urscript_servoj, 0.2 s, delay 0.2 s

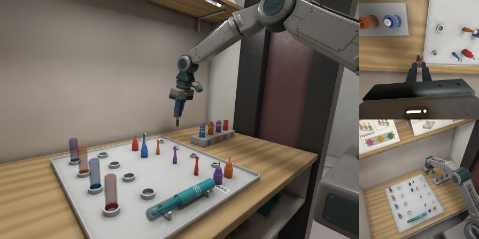R joints -2 50 7 70 -7 48 2, 739 78 131, 21 3 -98, -15 99 0, 12. Torso joints 583. Base. Camera 102 627 284, 73 -65 -21, -66 -75 3
servoj([-0.0398, 0.8685, 0.1260, 1.2293, -0.1159, 0.8340, 0.0326])
rq_move(226)
set_torso([0.583])
set_base([0.000, 0.000, 0.0000])

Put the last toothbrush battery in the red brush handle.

servoj([0.0937, 0.7626, 0.1016, 1.3746, -0.0802, 0.7977, 0.0066])
rq_move(254)
set_base([0.000, 0.000, -0.0001])
